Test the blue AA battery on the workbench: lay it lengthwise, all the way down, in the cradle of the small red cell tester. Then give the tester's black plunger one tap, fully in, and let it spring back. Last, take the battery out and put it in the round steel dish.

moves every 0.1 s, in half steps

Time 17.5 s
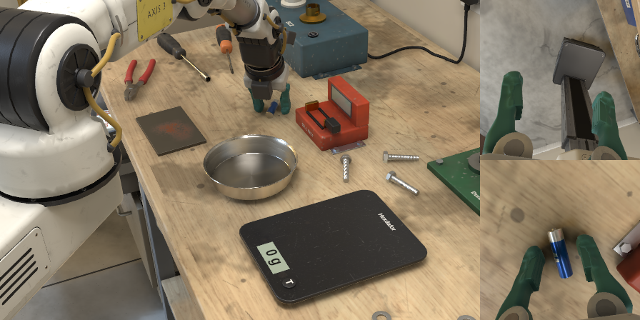C534 R502658531510595530596499470033e473566454 L376589516500600500591500458072e367498448

hold
hold
hold
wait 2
R498474496500498500500
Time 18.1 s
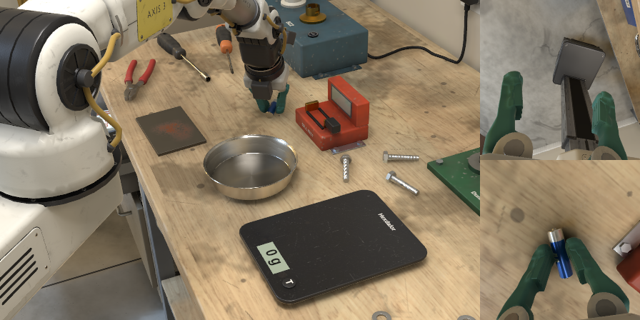C534 R502658531510595530596499470013e473566454 L376589516500600500591500458072e367498448

R500448496500494500500
R502432494500482502500
R507428490500472502500
R521444475500466500500
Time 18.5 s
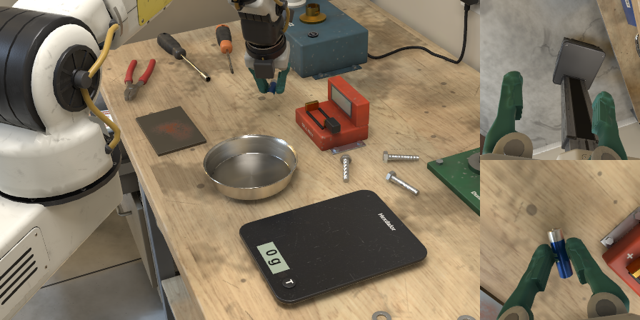C534 R503645530506595531598500482013e476554452 L376589516500600500591500458072e367498448

R536466460500462500500
R545488448500460502500
R553500441500460502500
R555506437500462500500
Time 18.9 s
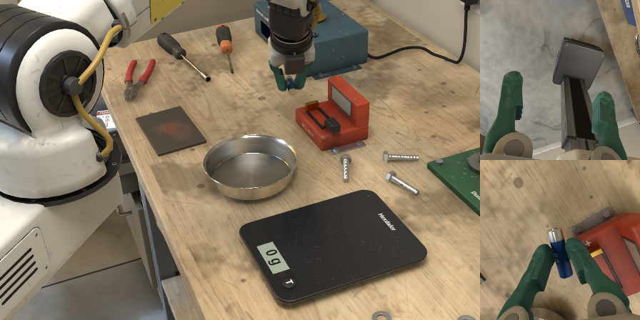C534 R512642520497595531599500511013e487550443 L376589516500600500591500458072e367498448

R553506441500464500500
R542504452500470500500
R528502467500478500500
R513500481
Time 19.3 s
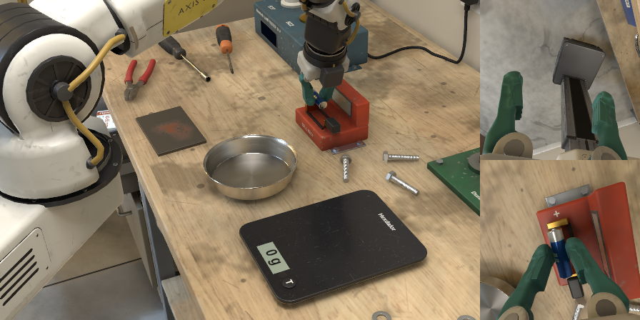C534 R522643510490595530594500533013e495551436 L377589516500600500591500458072e367498448

hold
R498498498
hold
hold
hold
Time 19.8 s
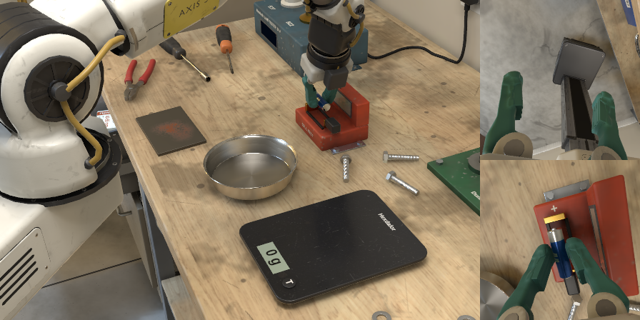C534 R522643509490595530594500534013e495552436 L376589516500600500591500458072e367498448

R498508500498498500500
R498520500
R498524498
R498522498
